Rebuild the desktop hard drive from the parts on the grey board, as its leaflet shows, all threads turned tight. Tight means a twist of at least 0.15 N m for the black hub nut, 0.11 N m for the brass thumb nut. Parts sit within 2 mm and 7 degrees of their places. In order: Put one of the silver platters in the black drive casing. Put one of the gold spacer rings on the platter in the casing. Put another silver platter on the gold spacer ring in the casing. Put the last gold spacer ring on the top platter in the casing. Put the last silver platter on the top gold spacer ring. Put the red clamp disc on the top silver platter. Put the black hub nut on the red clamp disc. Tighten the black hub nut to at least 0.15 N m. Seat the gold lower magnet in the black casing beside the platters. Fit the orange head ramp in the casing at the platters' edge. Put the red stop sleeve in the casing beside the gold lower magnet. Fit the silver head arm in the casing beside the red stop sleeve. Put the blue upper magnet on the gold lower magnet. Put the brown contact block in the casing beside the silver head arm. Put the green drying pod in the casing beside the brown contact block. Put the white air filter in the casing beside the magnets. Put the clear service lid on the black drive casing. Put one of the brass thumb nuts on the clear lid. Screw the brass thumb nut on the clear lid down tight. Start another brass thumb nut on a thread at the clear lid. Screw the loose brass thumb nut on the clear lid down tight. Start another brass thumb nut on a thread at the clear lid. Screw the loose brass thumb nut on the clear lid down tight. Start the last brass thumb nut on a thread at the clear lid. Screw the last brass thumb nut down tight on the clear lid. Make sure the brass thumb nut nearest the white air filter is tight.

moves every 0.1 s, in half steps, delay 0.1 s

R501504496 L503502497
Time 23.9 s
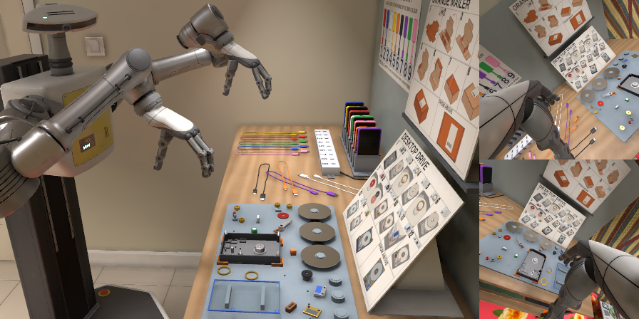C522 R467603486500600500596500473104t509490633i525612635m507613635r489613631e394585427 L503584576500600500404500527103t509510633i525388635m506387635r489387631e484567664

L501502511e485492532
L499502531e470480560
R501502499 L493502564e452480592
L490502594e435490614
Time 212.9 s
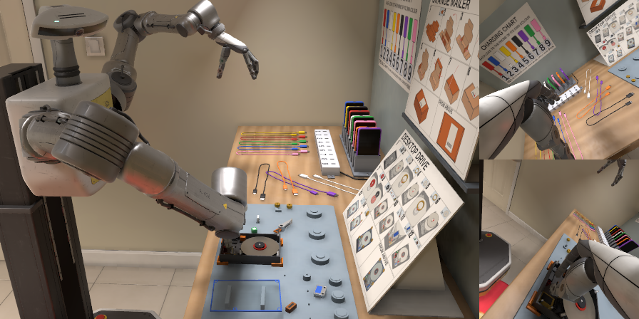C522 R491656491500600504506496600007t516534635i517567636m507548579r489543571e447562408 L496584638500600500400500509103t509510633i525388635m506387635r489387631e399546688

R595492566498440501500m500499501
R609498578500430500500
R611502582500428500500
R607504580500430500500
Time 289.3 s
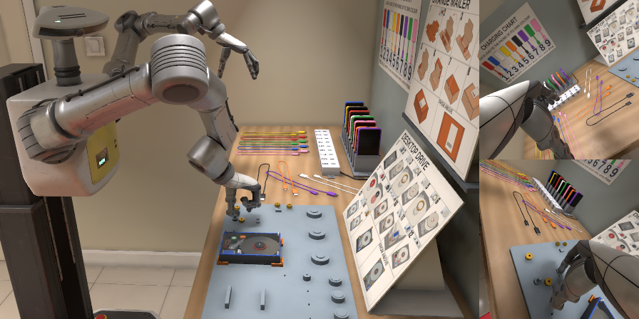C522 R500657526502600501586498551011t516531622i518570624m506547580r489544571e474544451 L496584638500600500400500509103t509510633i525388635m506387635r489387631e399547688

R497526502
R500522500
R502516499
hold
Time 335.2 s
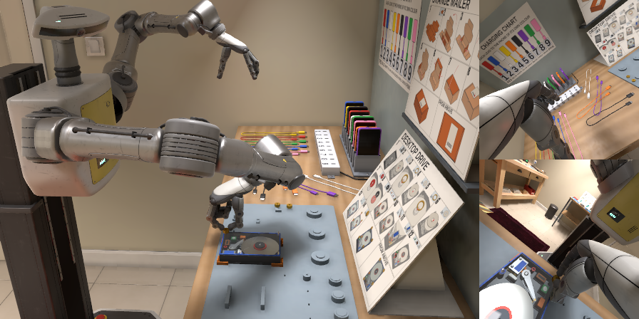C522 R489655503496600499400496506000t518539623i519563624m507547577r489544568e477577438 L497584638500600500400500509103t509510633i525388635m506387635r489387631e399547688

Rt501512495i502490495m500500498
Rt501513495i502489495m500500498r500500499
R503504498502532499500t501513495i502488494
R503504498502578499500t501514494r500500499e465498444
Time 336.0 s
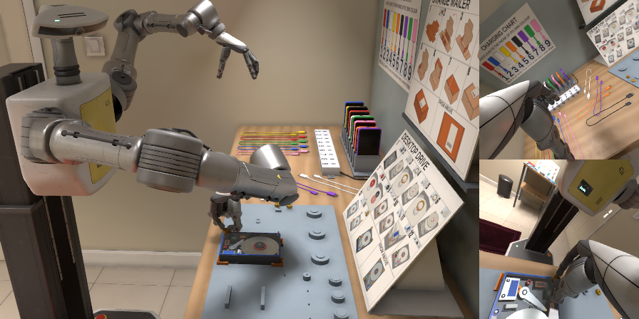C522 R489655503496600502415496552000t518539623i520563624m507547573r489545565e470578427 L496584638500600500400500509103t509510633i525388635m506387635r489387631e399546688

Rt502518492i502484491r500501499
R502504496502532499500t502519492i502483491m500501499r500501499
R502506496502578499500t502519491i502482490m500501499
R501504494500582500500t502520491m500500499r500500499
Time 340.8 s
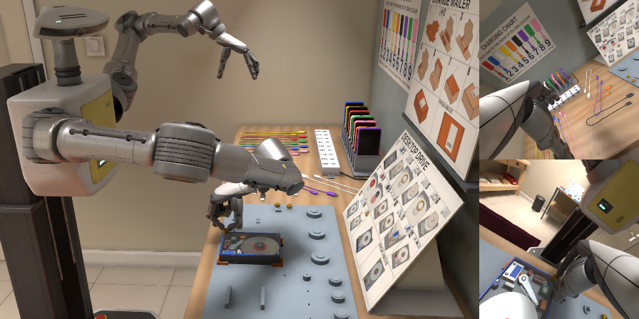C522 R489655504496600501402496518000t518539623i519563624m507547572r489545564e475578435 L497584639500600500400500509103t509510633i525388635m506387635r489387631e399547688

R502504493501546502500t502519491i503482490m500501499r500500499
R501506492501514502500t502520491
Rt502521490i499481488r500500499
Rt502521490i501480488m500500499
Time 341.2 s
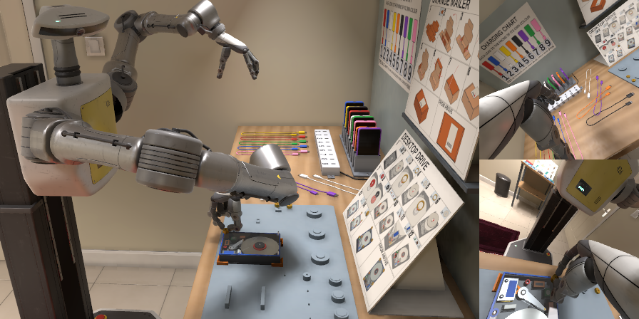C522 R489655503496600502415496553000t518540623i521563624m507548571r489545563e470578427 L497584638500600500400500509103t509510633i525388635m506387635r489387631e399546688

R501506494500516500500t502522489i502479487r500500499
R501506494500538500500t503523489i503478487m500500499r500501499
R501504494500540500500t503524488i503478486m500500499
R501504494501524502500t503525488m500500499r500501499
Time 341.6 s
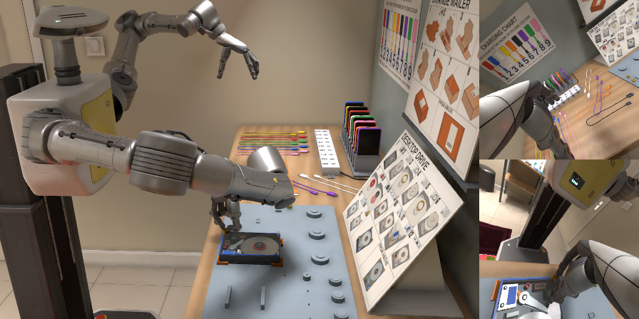C522 R489655503497600502425496566000t518539623i520563624m507548570r489546562e468578424 L497584639500600500400500509103t509510633i525388635m506387635r489387631e399546688

Rt503525487i504477485m500500499r500500499
Rt503526487
Rt502526487i504476485m500501499r500500499
R502504496500516500500t502526487
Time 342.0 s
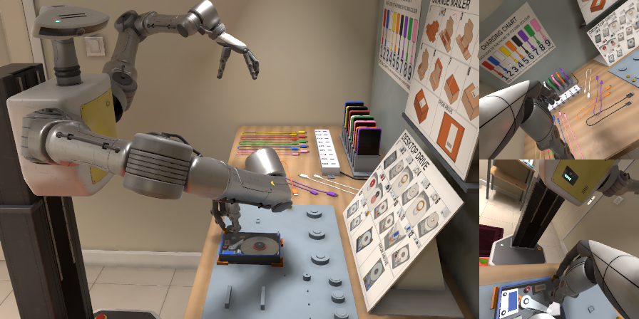C522 R489655503497600503428496570000t518539623i520562624m507548569r489546561e466578421 L497584638500600500400500509103t509510633i525388635m506387635r489387631e399546688

R502506496500540500500t502526487
R502506496500542500500t502526487
R501504494500524500500t502526487
Rt502526487
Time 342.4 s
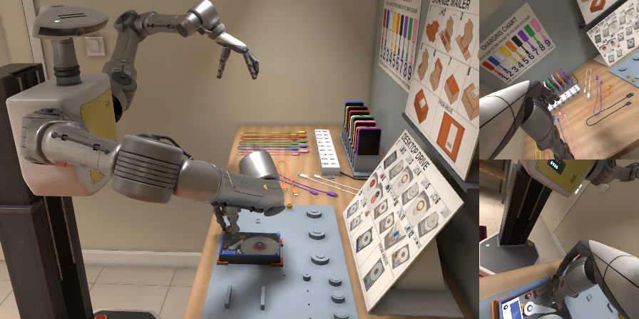C522 R489655503498600503444496583001t518539623i520562624m507549568r489546560e462578418 L496584638500600500400500509103t509510633i525388635m506387635r489387631e399546688

Rt502526487
Rt502525488i504477486
Rt500512495i501488494
Rt500499500i501500500
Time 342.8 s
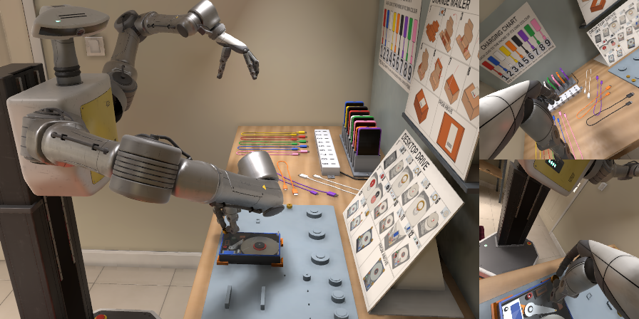C522 R489655503498600503445496584001t518539623i520562624m507549568r489546560e462577417 L497584639500600500400500509103t509510633i525388635m506387635r489387631e399546688

Ri501501500
Rt500499500
Rt500498500i500502500
R502504499t500498500i500502500
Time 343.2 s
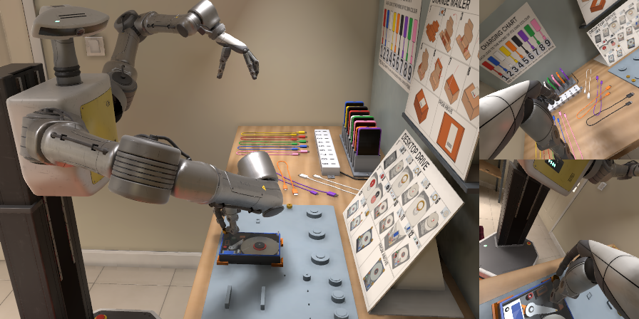C522 R489655503498600503446496584002t518538623i520563624m507549568r489546560e461577417 L497584638500600500400500509103t509510633i525388635m506387635r489387631e399546688

Rt499494500i499506500m500500501r500499501
Rt499493499i499508499m500499505r500498505
Rt499494499i498506499m500498508r500497507
Rm500498508r500498507
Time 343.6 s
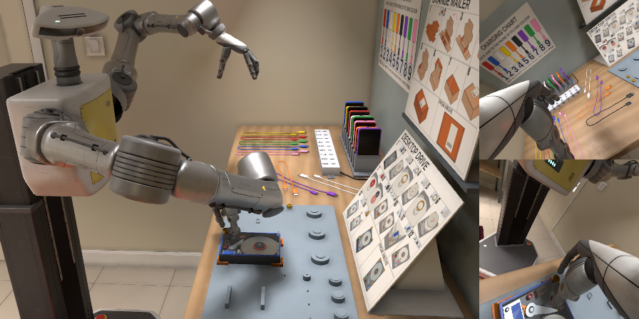C522 R489655503498600503446496584009t517533623i519569624m507549570r489545562e462577417 L497584638500600500400500509103t509510633i525388635m506387635r489387631e399546688

Rm500500506r500499506
Rm499500504
R503500498
R503496498m500500502
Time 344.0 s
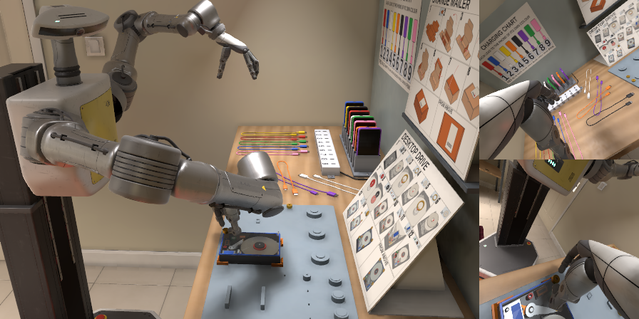C522 R489655503498600503446496584013t516530622i518572623m507547579r489543570e462577417 L497584638500600500400500509103t509510633i525388635m506387635r489387631e399546688

R504492502500486500500m500500501r500500501
R503488508500466500500
R506490518500440500500
R508496527500416500500
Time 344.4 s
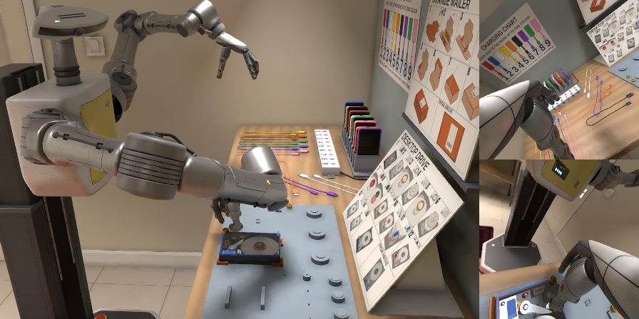C522 R489653504497600503433496574013t516530622i518572623m507547580r489543571e464577419 L496584638500600500400500509103t509510633i525388635m506387635r489387631e399546688

R508502531498400501500e580498617
R510502533498392501500e576492628
R508502534497390500500e566488631
R508502534499388498500e554486629
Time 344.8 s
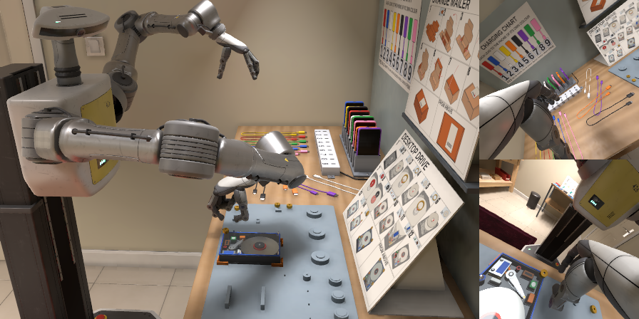C522 R491652511496600501401496514013t516530622i518572623m507547580r489543571e477577438 L497584639500600500400500509103t509510633i525388635m506387635r489387631e399547688

R507502532499388498500e543478628
R507502532497388500500
R508502534497388500500e522466613
R508502534499388498500e512444613
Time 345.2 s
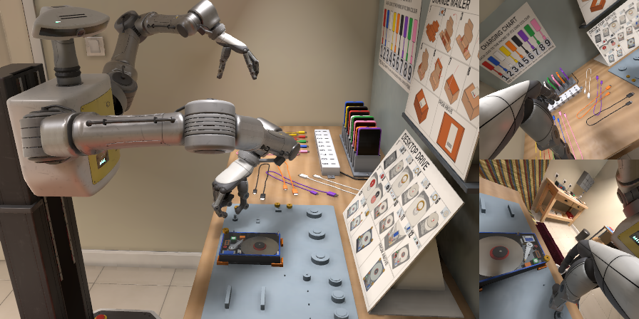C522 R492652517497600499415497448013t516530622i518572623m507547580r489543571e486574460 L497584638500600500400500509103t509510633i525388635m506387635r489387631e399547688

R507502532499388498500e504438605
R506502531499388498500e498446587
R507502532500388500500
R508502531500388500500
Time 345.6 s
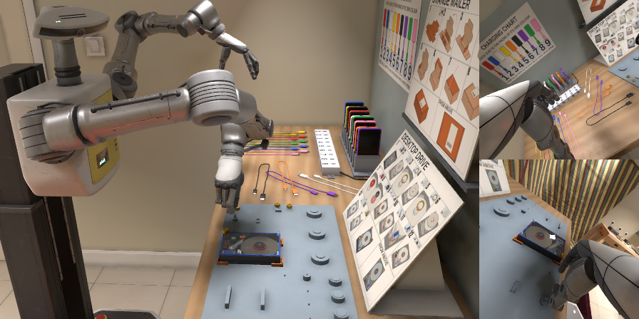C522 R493653525499600497487497401013t516530622i518572623m507547580r489543571e487564477 L496584639500600500400500509103t509510633i525388635m506387635r489387631e399547688

R508502531502388499500
R508502531502388499500
R507500532502388499500
R506502531500390500500e492472489
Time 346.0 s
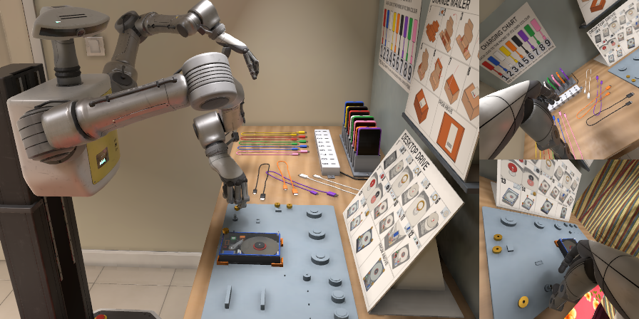C522 R495653531501600497561497421013t516530622i518572623m507547580r489543571e485556482 L497584638500600500400500509103t509510633i525388635m506387635r489387631e400547688

R507506530500388500500e492478473
R510508530503388500500e490478463
R509510528503392500500e487476460
R506512528503398500500
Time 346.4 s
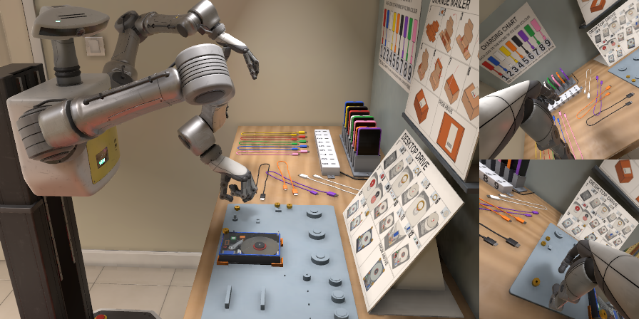C522 R496653538502600498599498487013t516530622i518572623m507547580r489543571e483551475 L497584638500600500400500509103t509510633i525388635m506387635r489387631e400547688

R504512522503418500500
R504512515503442500500
R502508506503468500500
R503506500503486500500
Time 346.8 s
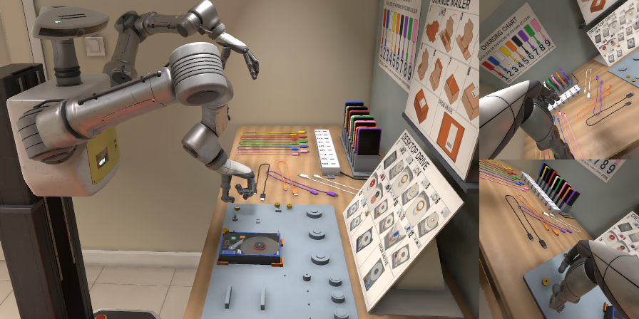C522 R497655543502600499592498538013t516530622i518572623m507547580r489543571e481549467 L497584638500600500400500509103t509510633i525388635m506387635r489387631e399547688

hold
hold
hold
hold
hold
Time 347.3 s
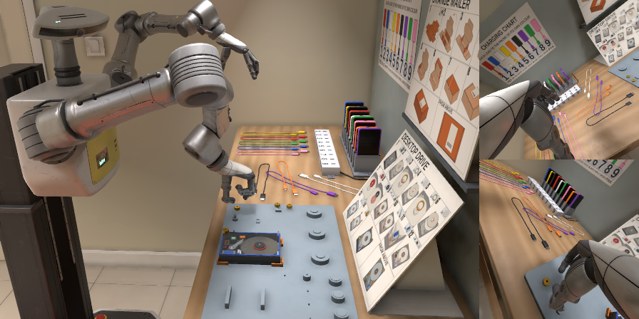C522 R497656543502600501591498541013t516530622i518572623m507547580r489543571e481549465 L497584638500600500400500509103t509510633i525388635m506387635r489387631e399547688

hold
R500506500t500501500
R498510501t500504499i500496499m500500499r500500499
R496516505t500501500i500499500m500500501r501500500
R494522509t500503499i500497499m501500500
R496526508t500499501i500500501m500500501
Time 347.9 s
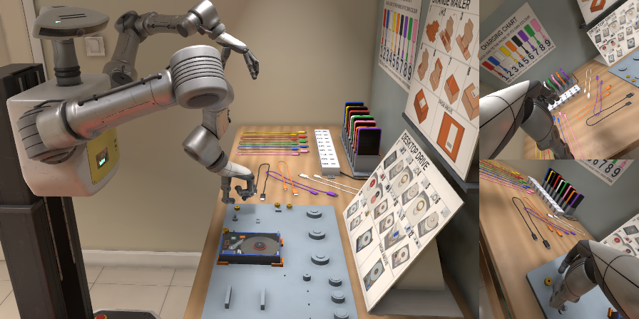C522 R497657544502600501591498541010t517532622i518570623m507547579r489543571e481551466 L497584638500600500400500509103t509510633i525388635m506387635r489387631e399547688

R498526504
R500522500r499500500
R500516497
hold
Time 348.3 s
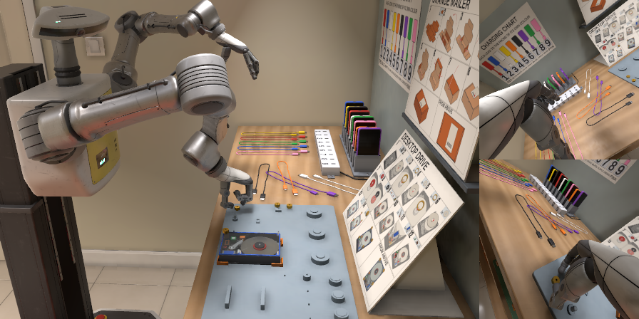C522 R496662545502600501591498541011t517532623i518570624m507547580r490543571e483555468 L497584638500600500400500509103t509510633i525388635m506387635r489387631e399547688

hold
hold
Rt501504500i501496500
Rt501506500i501495500
Ri500494500
